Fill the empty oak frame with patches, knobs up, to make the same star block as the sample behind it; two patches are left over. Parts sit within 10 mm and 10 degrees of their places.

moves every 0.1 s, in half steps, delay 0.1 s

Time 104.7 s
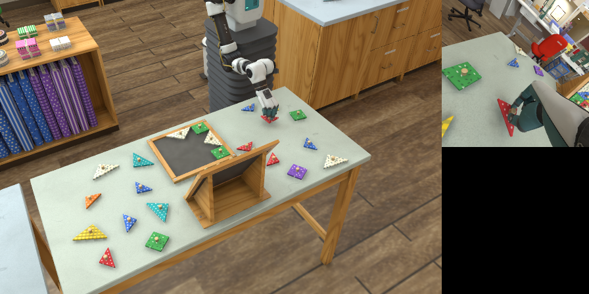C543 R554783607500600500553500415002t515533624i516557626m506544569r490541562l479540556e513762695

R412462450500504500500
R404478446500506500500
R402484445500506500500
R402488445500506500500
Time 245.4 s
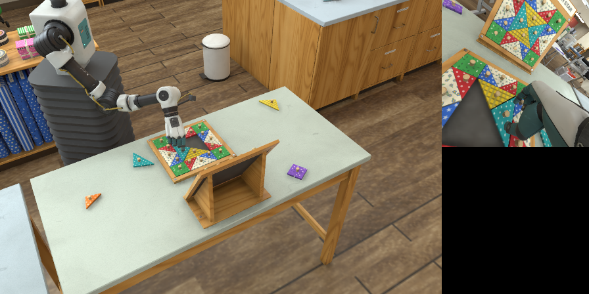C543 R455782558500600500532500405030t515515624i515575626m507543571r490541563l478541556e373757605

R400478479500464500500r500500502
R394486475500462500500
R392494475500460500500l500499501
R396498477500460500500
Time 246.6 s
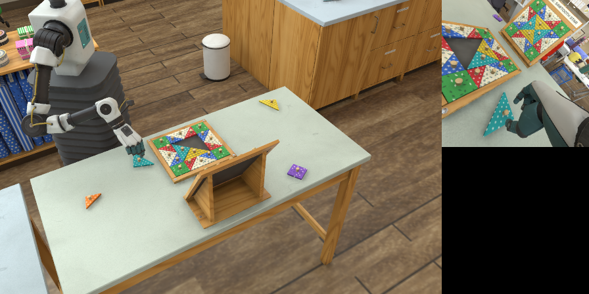C543 R410781547500600500579500439023t515521624i515573625m507543574r490540566l479539559e312751560

hold
hold
hold
R504498502
hold
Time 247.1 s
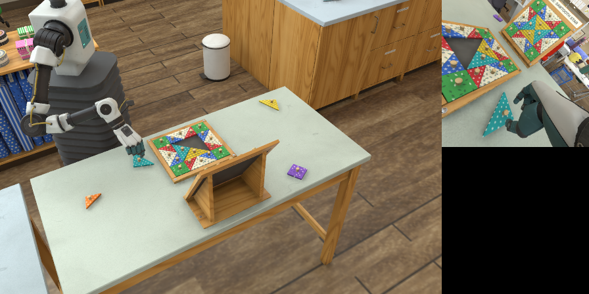C543 R410781546500600500579500439023t515521624i515573625m507543574r490540566l479539559e311750559

R504498504
hold
hold
hold
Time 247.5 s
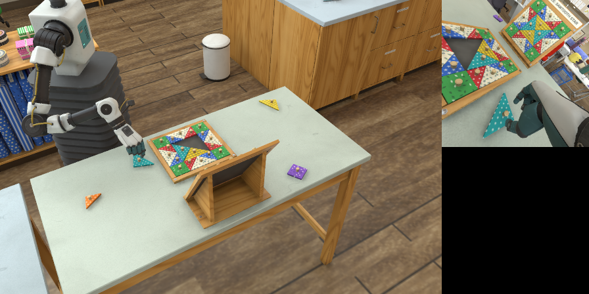C543 R410781547500600500579500439023t515521624i515573625m507543574r490540566l479539559e312751560

R502516502t500505500i500495500
R502534502
R502538502i500495500
R500530502t500504500i500495500
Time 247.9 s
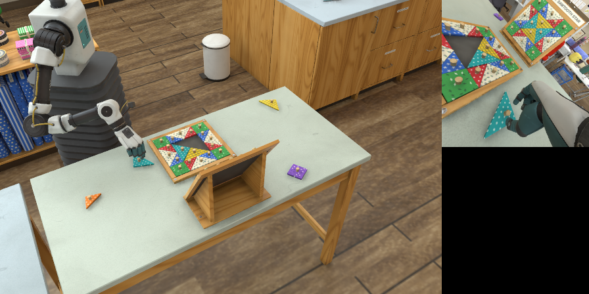C543 R410785547500600500579500439017t515524624i515570625m507543574r490540566l479539559e312753563

R500520502t500504500i500495500
R500512502i500495500
Rt499504500i500495500
Rt500504500i501495500
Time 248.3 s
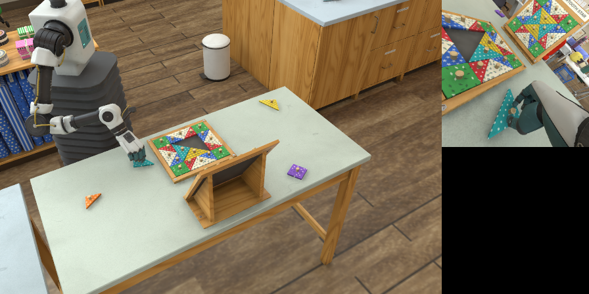C543 R410790546500600500579500439010t515528624i515564626m507543574r490540566l479539559e312756567

Rt500504500i501494500
Rt500504500i501494500
Rt500504500i501494500
R502496502t500502499i500497499
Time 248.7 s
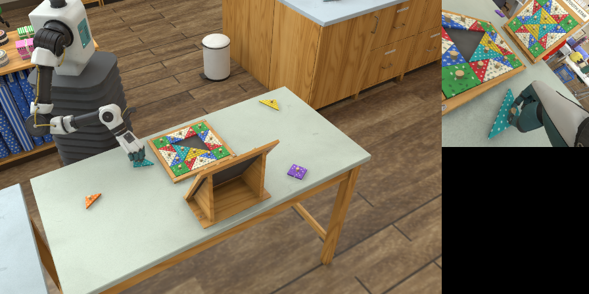C543 R410790546500600500579500439004t515532625i516559626m507543574r490540566l479539559e312756567

R500490502t501506498i501494497m500500498r500500498l500500498
R500476502500502500500m500500497r500500497
R500460502t501508498i501493498m500500497l501500497
R496452504500510500500m500500497r500500497
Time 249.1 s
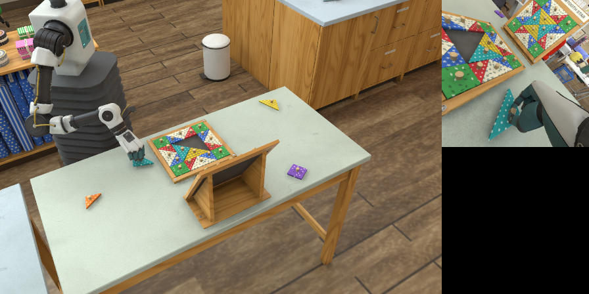C543 R410788546500600500579500438003t515533624i516557625m507544572r490540564l479539558e312755566

R488452507500522500500m500500497r500500497l501501498
R484458507500532500500
R481470509500536500500m500500497r500501498l500501498
R481482509500536500500
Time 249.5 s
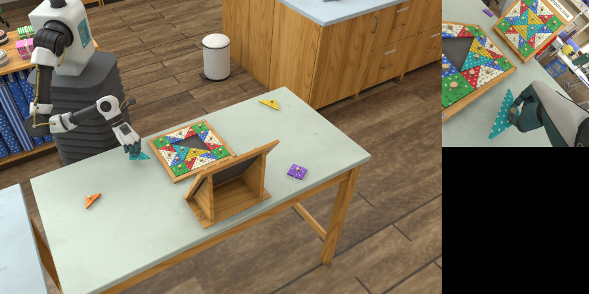C543 R408779547500600500570500428002t515533624i516557626m507544569r490540561l479540555e313754564

R482492507500534502500
R486496507500528502500r500501499
R490498507500522502500
R494498504500514500500
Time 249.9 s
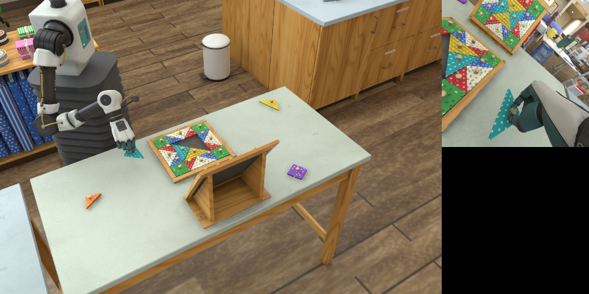C543 R404777548500600500551500414002t515533624i516557626m507544567r490541560l479540554e318760573

hold
hold
R500498502
hold
hold
